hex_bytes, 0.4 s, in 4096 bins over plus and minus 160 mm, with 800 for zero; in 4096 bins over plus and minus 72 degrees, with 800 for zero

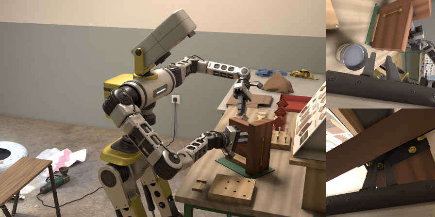R 371 698 1592, 94 7 35, -14 97 19, 18. L 378 660 1848, -17 64 -75, -57 -68 -45, 24. Base. Camera 1667, 0 33 94, 100 0 0

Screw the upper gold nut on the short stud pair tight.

81583180095580038BD5F800800800800800800C82800800800
